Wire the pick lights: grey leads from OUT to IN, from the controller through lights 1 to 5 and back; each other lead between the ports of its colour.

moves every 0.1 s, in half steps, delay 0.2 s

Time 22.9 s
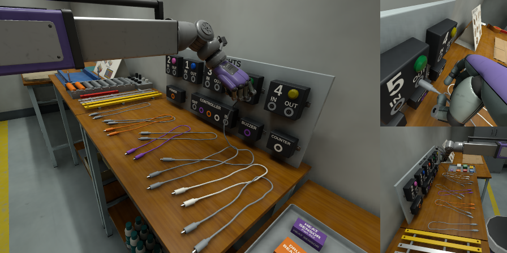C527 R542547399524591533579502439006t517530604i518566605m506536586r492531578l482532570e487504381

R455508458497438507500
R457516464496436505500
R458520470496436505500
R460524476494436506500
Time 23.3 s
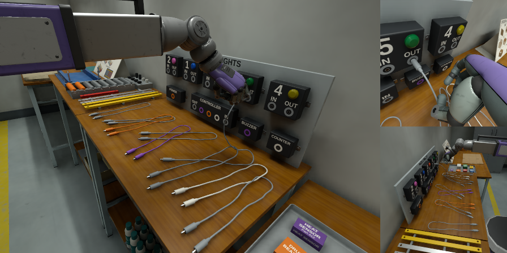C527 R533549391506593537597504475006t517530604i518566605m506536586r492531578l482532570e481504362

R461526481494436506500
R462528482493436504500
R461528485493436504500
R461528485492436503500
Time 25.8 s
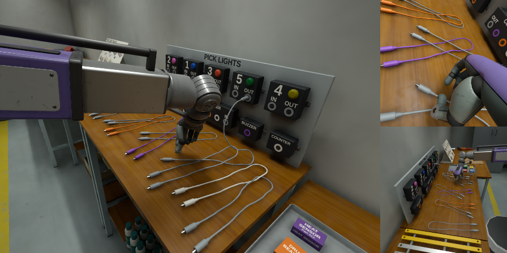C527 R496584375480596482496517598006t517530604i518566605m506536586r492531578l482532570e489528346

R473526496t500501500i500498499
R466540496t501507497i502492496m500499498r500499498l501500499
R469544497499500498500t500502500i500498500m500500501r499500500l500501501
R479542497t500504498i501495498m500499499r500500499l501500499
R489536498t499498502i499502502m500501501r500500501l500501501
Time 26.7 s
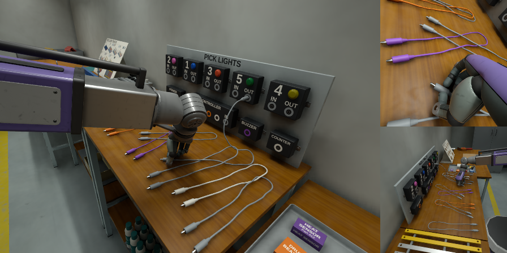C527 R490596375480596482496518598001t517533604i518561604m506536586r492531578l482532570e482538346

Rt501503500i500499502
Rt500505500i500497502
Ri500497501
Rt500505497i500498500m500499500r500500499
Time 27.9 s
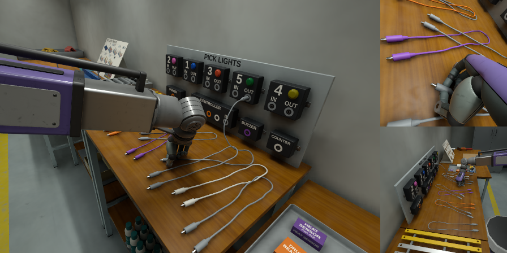C527 R490597375480596482496518598000t516537603i520557601m506533580r492530572l483532564e482539346

Rm500499496r500499496
Rm500499496r500499496l500500497
Rm500500496r500500496
R502502499
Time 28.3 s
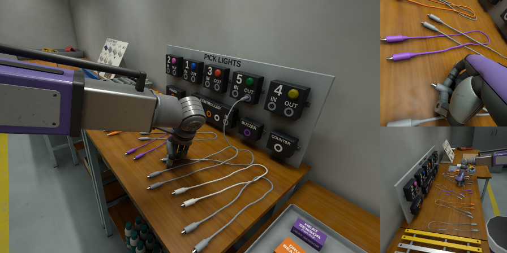C527 R490597375480596482496518598000t516537604i520557602m507532575r492528568l483530559e482539346

R502488499
R504470502500502500500m500500497r500500497
R504456509499516503500t506524481i505480484l500501500
R503452519498530504500t505520484i504483488r500500497l500501498
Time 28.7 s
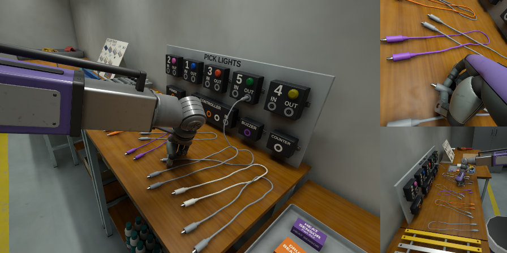C527 R490596375480596482496518598000t516537604i519557602m507532572r492528566l483531557e482537346

R505454533498546504500t504516488i503487491m500499498r500500496l500500498
R507460543498556504500t502514490i502489494m500500499r500500497
R511468548499562506500t502517488i503487492r500500499l501500500
R514474546498564508500t503519485i504484489l501500502
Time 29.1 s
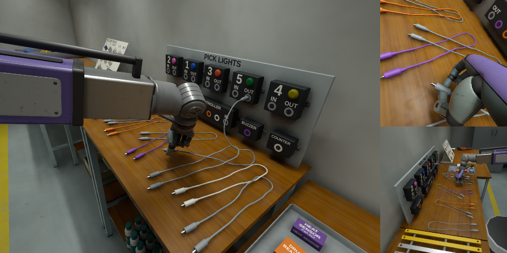C527 R491587380474596486518519596000t518537605i519557602m507532569r492528563l483531555e479530348

R517482544500564507500t504522483i504482486m500501501
R521486541500564507500t504524480i505480484r499501500
R521490539502564506500t504526478i505479482
R525492536503564508500
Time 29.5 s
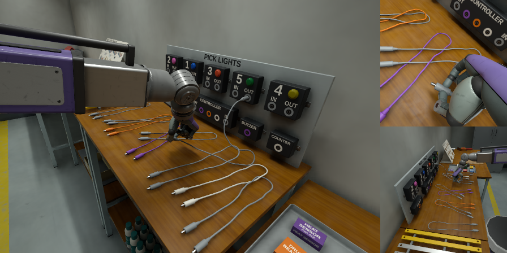C527 R493583389466594497555522580000t518537605i519557602m507532569r493528563l483531556e476527354

R525494534503566508500
R525494534504564507500
R524496532504566507500
R526496531506566506500
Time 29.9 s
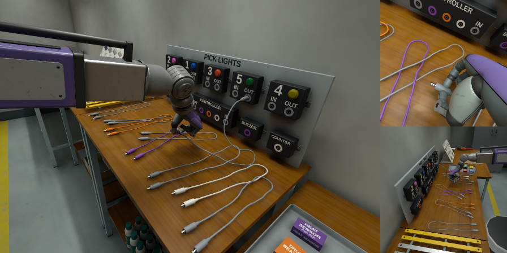C527 R498581397463592513582526551000t518537605i520556602m507533570r492529564l483531556e474526360

R527498530506566506500
R529498529506564506500
R531500528508564504500
R534500525508564504500
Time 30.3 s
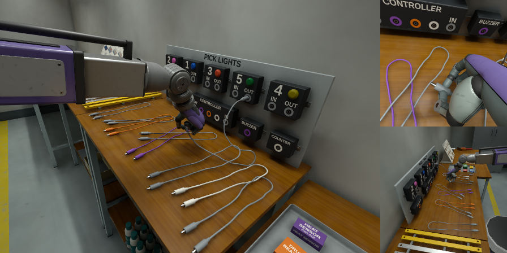C527 R503581404469590532595528513000t518537605i520557602m507533570r492529564l483531556e473526367

R536500524509564503500
R541500521509564503500
R546502518508564502500
R554504512508564502500
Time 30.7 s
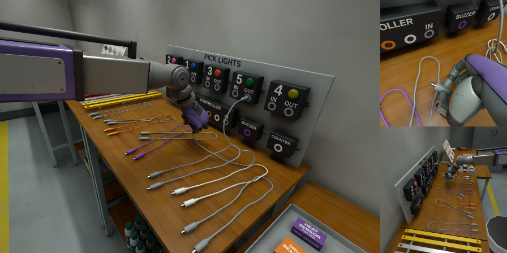C527 R511581410483587547591532474000t518537605i520557602m507533570r492529564l483531556e474527375

R556504508508560502500
R555504506507554500500
R547502509506546498500
R541504511506536498500
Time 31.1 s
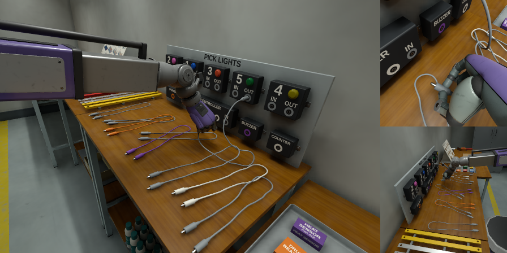C527 R522582413503584555573535442000t518537605i520557602m507533570r492529564l483531556e479529384

R534504515504522499500t504524479i504480484
R528504517t503521483i503484488m500499499r500500498l501500500
R518500512t503517487i503487492m500499498l500500499
Rt502513491i501491495
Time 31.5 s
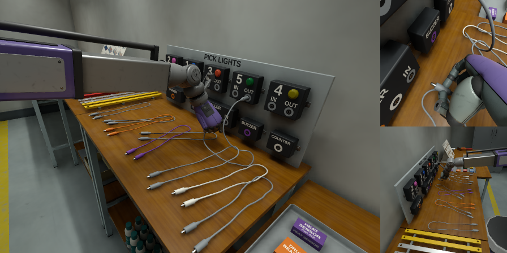C527 R530583416515582555560537429000t518537605i520557602m507533570r492529564l483531556e485530390

Rm501500500
Ri502490494m500501501l501500501
R499498498
R503500505
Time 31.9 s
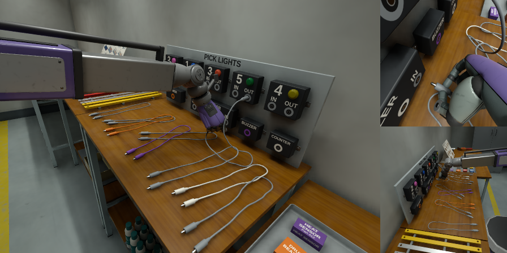C527 R532583417515582555559537429000t518537605i519558603m507532568r492529562l483531555e486530391

R512502514
R518502519
R518500517
R515498512
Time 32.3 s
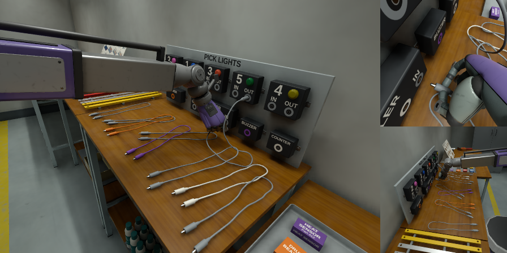C527 R533584419515582555560537429000t517537604i521558603m507533570r492529562l483531555e488531393

R512498507
R508496504
R507496503
R506492501
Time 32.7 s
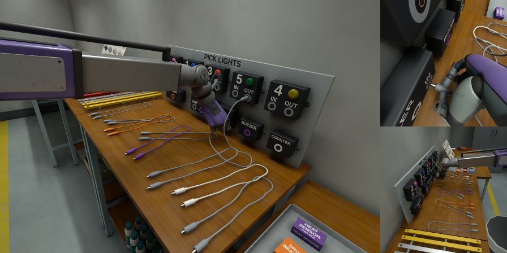C527 R536584421515582555560537429000t517537604i521558603m507533570r492529562l483531555e490531395

R507490500t504515490i501486491r499500500l501500502
R508490504t505517488i502484489
R510492508t506520485i503482486
R512494511t507522483i504480484
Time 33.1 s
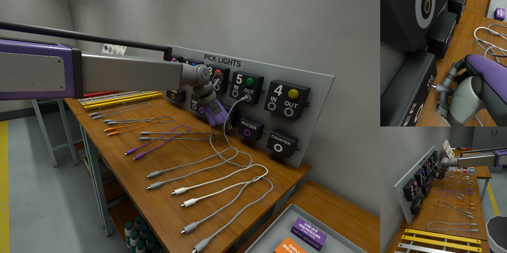C527 R537583421515582555559537429000t516537604i520558603m507533570r492529563l483531556e491530395

R515496514t508525480i505479483
R517498518t507525479i505479482
R515500519
R513500515
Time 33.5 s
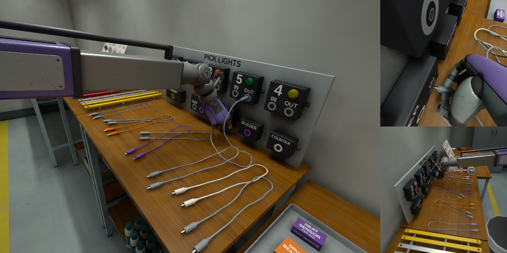C527 R538582422515582555559537429000t513538604i519557602m507533570r492529563l483531556e492530396

hold
hold
R504500507
Rt514522483
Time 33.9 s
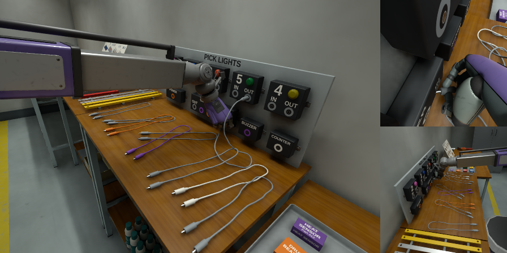C527 R539582424515582556560537429000t507540602i520556602m507533570r492529563l483531556e493530397

hold
hold
hold
hold
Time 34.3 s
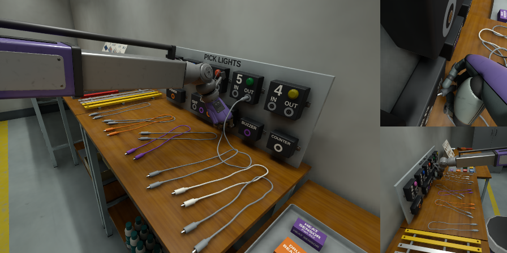C527 R539582425515582556560537429000t505542601i520555602m507533570r492529563l483531556e494530398

hold
hold
hold
R492492488t517521483
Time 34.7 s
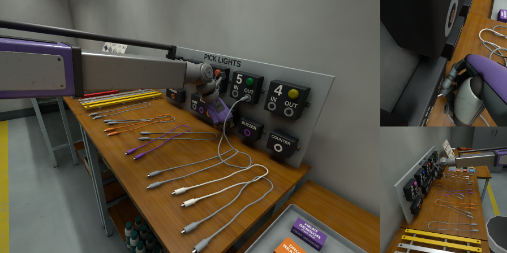C527 R539582425515582556560537429000t505542601i520555602m507533570r492529563l483531556e494530398

R483484478500502500500
R465476466494504499500t517520484i504482484
R450474461487508499500t517516488i503485488m500500499r500500498l500500499
R437476456480512499500t517512492i502488491m500499498
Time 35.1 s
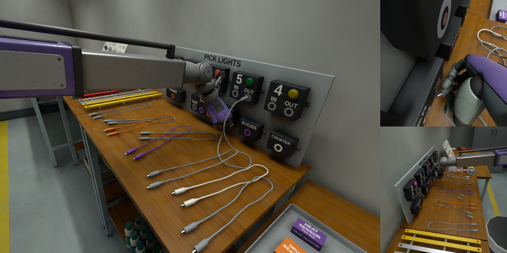C527 R537581422516582555559537428000t505542601i520555602m507533570r492529563l483531556e490528395

R433482451474516501500t517511492i502489492m500499499
R434494445471520500500t513515488i503485488r500500499l501500501
R441504441469520501500t507519484i504482485m500501501
R446518442471520503500t503522482i505481484l501500502
